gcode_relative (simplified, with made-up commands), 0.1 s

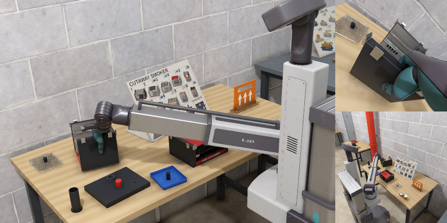R 649 528 88, -2 1 -100, 96 -27 -2, 16, tips 17 29 122, 22 62 123, 3 57 121, -12 56 119, -27 62 108. Base. Camera -798 1242 959, 73 -54 -41, -62 -79 -6

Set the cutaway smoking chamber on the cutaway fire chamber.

G91 G1 X0.5 Y0.6 Z12.0 A-0.4 B0.1 C2.5 S1.2
